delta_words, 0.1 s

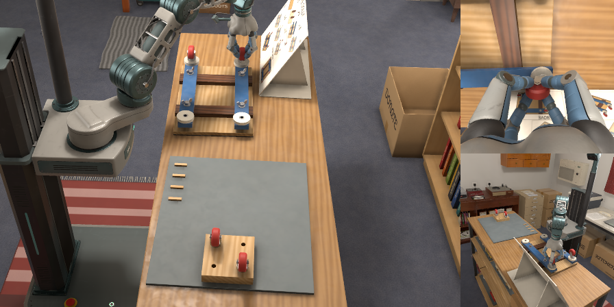R 72 1197 1906, 2 100 1, 74 -2 68, 26, tips 0 -22 156, 23 0 156, 0 24 156, -25 0 156. Base. Camera 1308, 2 67 75, 100 -2 0

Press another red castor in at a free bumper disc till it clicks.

R up 3 tipaway 0 close 15t500527484i463500475m500461474r538500475 B500500500
